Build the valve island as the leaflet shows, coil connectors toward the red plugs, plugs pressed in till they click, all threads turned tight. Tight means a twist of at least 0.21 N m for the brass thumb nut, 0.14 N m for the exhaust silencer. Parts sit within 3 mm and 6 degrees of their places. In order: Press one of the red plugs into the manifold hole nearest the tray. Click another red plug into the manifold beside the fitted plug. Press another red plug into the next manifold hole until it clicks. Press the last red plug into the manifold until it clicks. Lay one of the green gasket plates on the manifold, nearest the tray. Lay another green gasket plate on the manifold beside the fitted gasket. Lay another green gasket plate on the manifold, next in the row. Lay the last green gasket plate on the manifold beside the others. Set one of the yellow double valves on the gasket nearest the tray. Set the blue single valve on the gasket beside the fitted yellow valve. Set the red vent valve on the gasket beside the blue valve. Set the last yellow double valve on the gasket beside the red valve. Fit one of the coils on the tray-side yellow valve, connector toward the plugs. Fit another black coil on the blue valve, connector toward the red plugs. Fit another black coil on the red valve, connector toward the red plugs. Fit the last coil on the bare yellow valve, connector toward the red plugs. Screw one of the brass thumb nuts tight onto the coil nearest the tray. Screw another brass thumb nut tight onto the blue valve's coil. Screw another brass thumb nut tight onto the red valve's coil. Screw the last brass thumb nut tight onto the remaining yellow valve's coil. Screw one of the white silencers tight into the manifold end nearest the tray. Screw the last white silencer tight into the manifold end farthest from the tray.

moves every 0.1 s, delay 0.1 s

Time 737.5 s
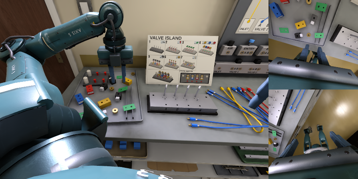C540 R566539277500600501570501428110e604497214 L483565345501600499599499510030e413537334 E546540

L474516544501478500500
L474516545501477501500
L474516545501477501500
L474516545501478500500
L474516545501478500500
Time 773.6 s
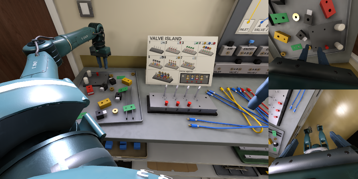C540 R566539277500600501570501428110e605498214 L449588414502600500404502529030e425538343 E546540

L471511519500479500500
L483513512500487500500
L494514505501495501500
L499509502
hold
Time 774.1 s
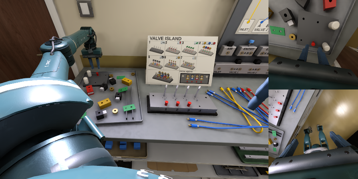C540 R566539277500600501570501428110e605498214 L436594422502600501400502496030e433540346 E546540

hold
hold
hold
L501507501
L501514501
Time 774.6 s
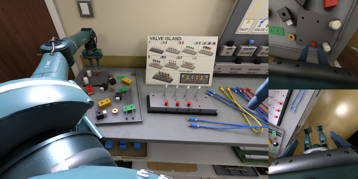C540 R566539277500600501570501428110e605498214 L436595422501600501400501496030e433540346 E546540

L500519501
L500519500
L500516500
L500512500
L500507500
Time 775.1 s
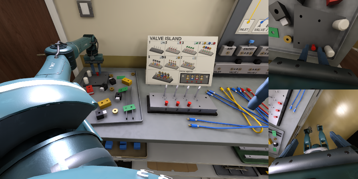C540 R566539277500600501570501428110e605498214 L436604423501600501400501496030e435543347 E546540

hold
hold
L500500500500500500470
hold
hold
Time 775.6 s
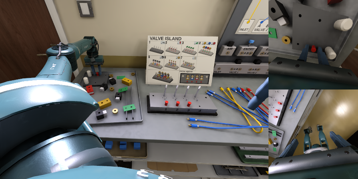C540 R566539277500600501570501428110e605498214 L436606423501600501400501496028e435544347 E546540

hold
hold
hold
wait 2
L500488500
L500475500
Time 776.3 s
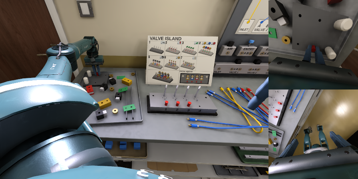C540 R566539277500600501570501428110e605498214 L436606423501600501400501496014e435544347 E546540

L501467499
L503465498
L513469493
L525475486
L536483480500501500500
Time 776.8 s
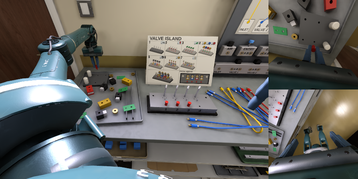C540 R566539277500600501570501428110e605498214 L438590421501600501400501496014e431538346 E546540

L543488476
L547492474
L548494474499501499500
Re499500500 L549495474e503496501
L549494474
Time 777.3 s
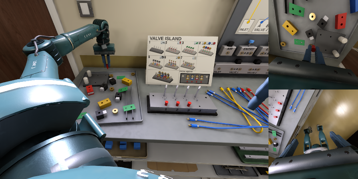C540 R566539277500600501570501428110e605498214 L461583409501600502400501498014e424538342 E546540

L548494474499501500500
L547495474
L548495474500501500500
L548494474500501499500
L548494475
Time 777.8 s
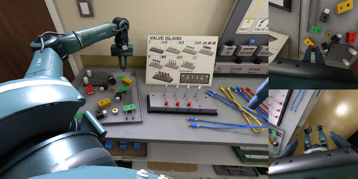C540 R566539277500600501570501428110e604497214 L487579394501600501400501499014e430536345 E546540

L548494475500501500500e526491509
L548494474
L548493474500501500500
L548494474
L547495475499501499500
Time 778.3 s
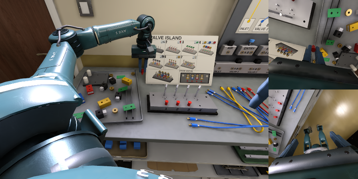C540 R566538277500600501570501428110e604497214 L513575380501600501400501501014e445532350 E546540

L547495475
L548494474500501500500
L547494474500501500500
L547494474
L548494475500501499500
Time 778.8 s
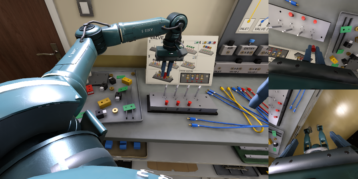C540 R566538277500600501570501428110e604497214 L539572366501600501400501502014e466529352 E546540

L548494475
L547495474500501500500e545492488
L547495474e545492484
L545497476501501499500
L541501478
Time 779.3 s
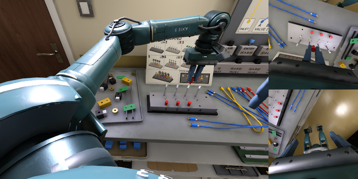C540 R566539277500600501570501428110e604497214 L565569352501600500400501504014e491526346 E546540

L530507484500501500500
L519514490
L509522496
L503529499
L500533500
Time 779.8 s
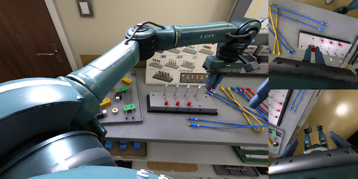C540 R566538277500600501570501428110e604497214 L580574344501600501400501505014e504528339 E546540

L500532500
L500529500
L499525500
L499514500
hold
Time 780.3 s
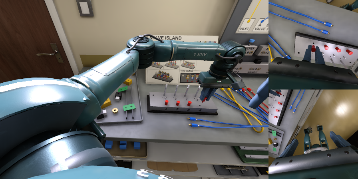C540 R566538277500600501570501428110e604497214 L580591344501600501400501505014e504536341 E546540

hold
hold
L500500500
L500503501
L500508501
L500511501
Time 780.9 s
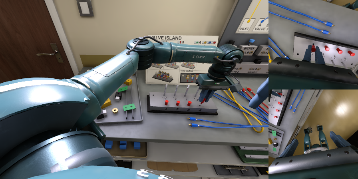C540 R566538277500600501570501428110e604497214 L580593344501600501400501505014e504536341 E546540

L500512500500500499500
L500510500
hold
hold
hold
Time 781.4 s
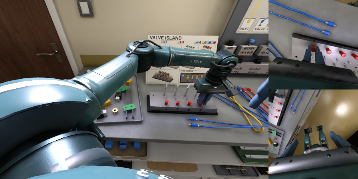C540 R566538277500600501570501428110e604497214 L580597345502600501400502505014e503539341 E546540

L500503500
L500507500
L500509500
L501510500
L500512500
L500513500
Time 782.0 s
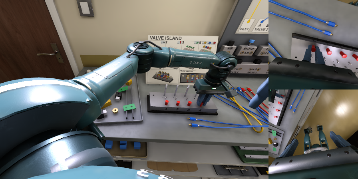C540 R566538277500600501570501428110e605497214 L580598345502600501400502505014e504540341 E546540

hold
L500513500
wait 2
L501508500
L501503500
L500500500
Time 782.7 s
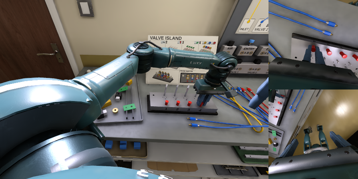C540 R566538277500600501570501428110e605497214 L580598345502600501400502505014e504540341 E546540

L500497500
L501496500
hold
hold
L501496500500500500513
hold
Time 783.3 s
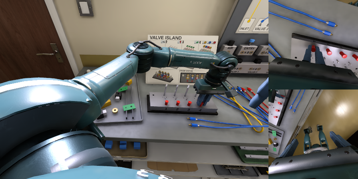C540 R566538277500600501570501428110e604497214 L580598344502600501400502505014e503539341 E546540

L500498500
hold
hold
hold
hold
L498491500500502500500
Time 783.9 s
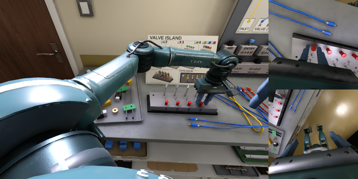C540 R566538277500600501570501428110e604497214 L580597345502600501400502505027e504539341 E546540

L494481500500506500540
L482477501500517500540
L469481501500529500540
L457487502500540500535
L450493501500547500500
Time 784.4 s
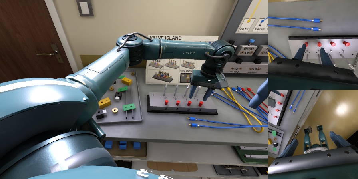C540 R566538277500600501570501428110e604497214 L570588345502600501407502537053e496535345 E546540

L446496501500550501500
L446497501500550501500e447498511
L446498502500550501500e446499507
L446499502500551500500e446501503
Re499503500 L446499502500551501500
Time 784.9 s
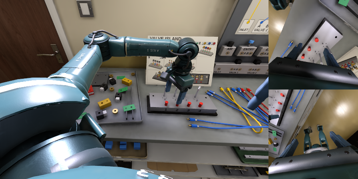C540 R566540277500600501570501428110e605497214 L541587346502600501474499597074e468535352 E546540

L447497502500550501500e448503495
L446498501500551501500e447501490
L447498501500551501500
L447500501500550501500
L450499502500547501500
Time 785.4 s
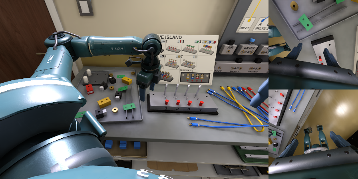C540 R566537277500600501570501428110e604497214 L512585346502600501564498577074e438535348 E546540

L456503502500541501500
L465507501499533501500
L480511501499520501500
L492512500500508501500
L498508500
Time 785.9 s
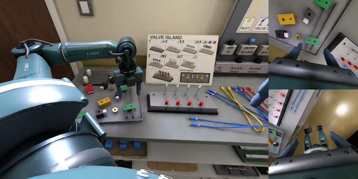C540 R566538277500600501570501428110e604497214 L494588347502600501596498528074e419538339 E546540

hold
hold
hold
L501510499
L500521499500499500500
L500529499
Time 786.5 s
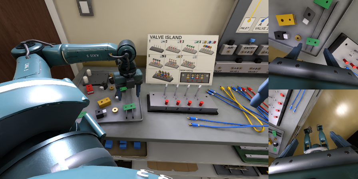C540 R566538277500600501570501428110e604497214 L494591347502600501596498528074e418539338 E546540

L500531499e502500501
L500527499
L500519500
L500510500
hold
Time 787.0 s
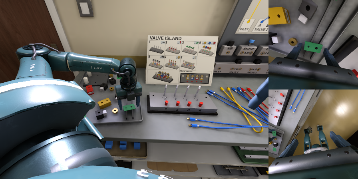C540 R566539277500600501570501428110e604497214 L494606347501600501596499528074e419541339 E546540

hold
L500500500500500500460
L500500500500500500460
L500500500500500500460
L500500500500500500460
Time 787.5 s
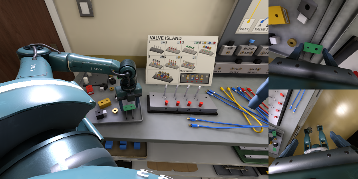C540 R566539277500600501570501428110e604497214 L494607347501600501596498528063e419541339 E546540

L500500500500500500490
L500500500500500500490
L500500500500500500490
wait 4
L503490501500497500500
L508480502500494500500
L518472505500486500500
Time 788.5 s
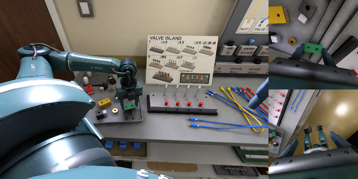C540 R566539277500600501570501428110e604497214 L495604347502600501595498531060e419541339 E546540

L528469508500479500500
L536470510500474500500
L539473511500470500500
L541474511500469500500e542489516
L541474511500469500500e542487513
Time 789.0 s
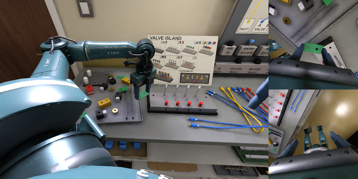C540 R566539277500600501570501428110e604497214 L512589352501600501572499570060e434538347 E546540

L541475511501469499500e542488510
L540477511501469499500e541489507
L538479511500471500500e539488504
L535484510500473500500
L527494507501480499500
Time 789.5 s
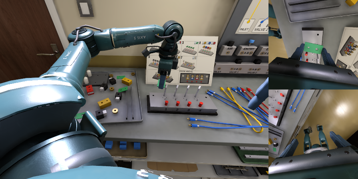C540 R566539277500600501570501428110e604497214 L534576357501600500523500597060e457531352 E546540

L517503505501487499500
L507512503500494500500
L502516501
L500511500
hold
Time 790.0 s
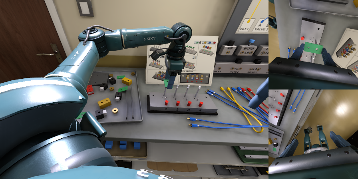C540 R566539277500600501570501428110e604497214 L540580359501600501506499600060e465532352 E546540

hold
L499505500
L499509500500499499500
L500510500
L500509501500500500500
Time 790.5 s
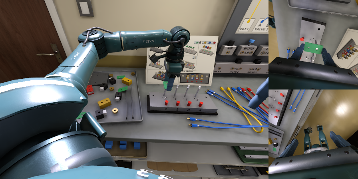C540 R566539277500600501570501428110e604497214 L540582359502600501505499600060e464533352 E546540

L500506500
hold
hold
L500500500
L500501500
L500508500
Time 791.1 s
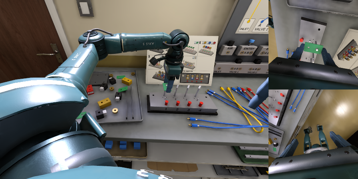C540 R566539277500600501570501428110e604497214 L540584359502600501506499600060e464534352 E546540

L500516500
L500523500
L500525501
L500524500
L501521500
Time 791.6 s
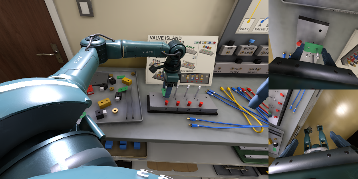C540 R566539277500600501570501428110e604497214 L540595359501600501506499600060e464538352 E546540

L501517500
L500513500
L500507500
L500502500500500500510
L500502500500500500506
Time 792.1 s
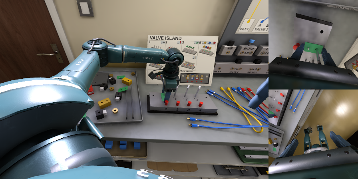C540 R566539277500600501570501428110e604497214 L540601360502600501506499600060e465541353 E546540

hold
hold
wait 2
L500490501
Re500500500 L500476501e499487500
L500461500
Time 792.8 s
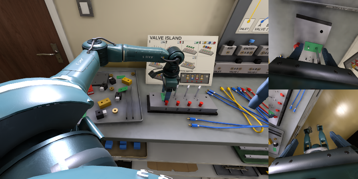C540 R566539277500600501570501428110e604497214 L540598360502600501506499600066e464540352 E546540

L498455500
L495460501
L489470504500499499482
L476482510500499496500
L463491515500498494500
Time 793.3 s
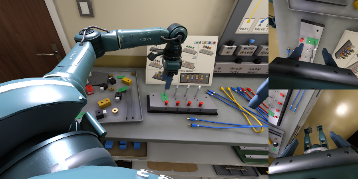C540 R566539277500600501570501428110e604497214 L536579361503600501505499600060e461532352 E546540

L455499518500498494500
L452505519499498494500
L451508519499498493500
L450508519499498493500
L450507520499498493500
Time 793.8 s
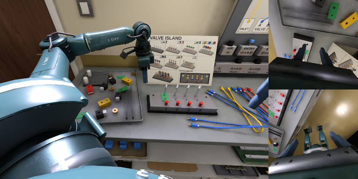C540 R566539277500600501570501428110e604497214 L511580371516599501501499600048e435536347 E546540

L451507519499497493500
L452508519499497493500
L453509519499498494500
L459510517500498495500
L467512513500498495500
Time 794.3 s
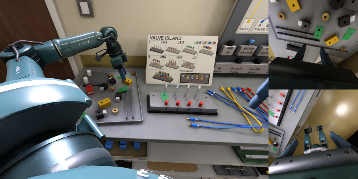C540 R566539277500600501570501428110e604497214 L485584381529596500497501600048e413539334 E546540

L480514508
L491515503
L498509501
L500503500500500500500
hold
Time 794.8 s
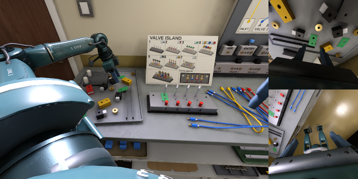C540 R566539277500600501570501428110e604497214 L478590384532595500496501600048e408539330 E546540

hold
L503512499500501499500
L506524499501502498500
L509532499502502497500
L510534499
L509529500
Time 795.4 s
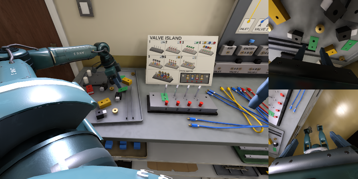C540 R566539277500600501570501428110e604497214 L481601384535594501498500600048e408540330 E546540

L507520500
L504510500
hold
L500500500
L500500500500500500460
L500500500500500500460
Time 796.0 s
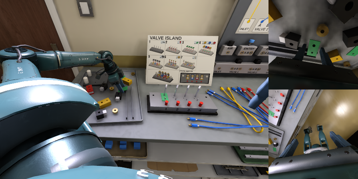C540 R566539277500600501570501428110e604497214 L483608384535594501498499600048e411540332 E546540

L500500500500500500460
L500500500500500500464
hold
hold
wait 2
L500489500
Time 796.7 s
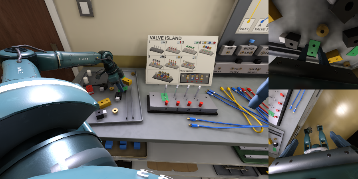C540 R566539277500600501570501428110e604497214 L483608384535594501498500600033e411540332 E546540

L501478500501501500500
L507472497502505501500
L516471494503510502500
L528473491505518504500
L537475488507524506500
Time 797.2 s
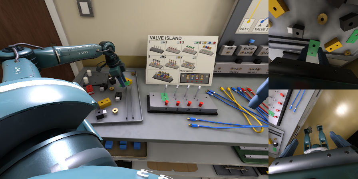C540 R566539277500600501570501428110e604497214 L488596382533594501509496599033e411540333 E546540

Re500500500 L542479485508527506500e529495521
L544482484508528506500
L545482485507529506500
L545484484506529506500
L544483485506529506500
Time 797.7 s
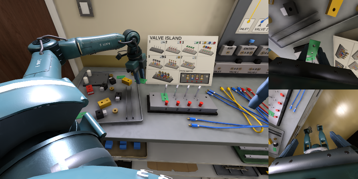C540 R566539277500600501570501428110e604497214 L509586375523597501554487583033e427537344 E546540

L544483485505529506500
L545483484504529506500
L544483484504529506500
L544483484503529506500
L543484485502529506500e552484500
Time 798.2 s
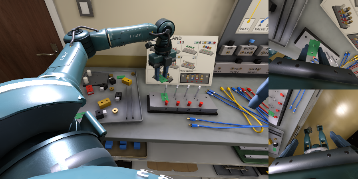C540 R566539277500600501570501428110e604497214 L535575365510599501593490536033e453533352 E546540

L540490486501526505500e549487497
L534495488501523504500
L523504492501516503500
L512513496500508502500
L504519499
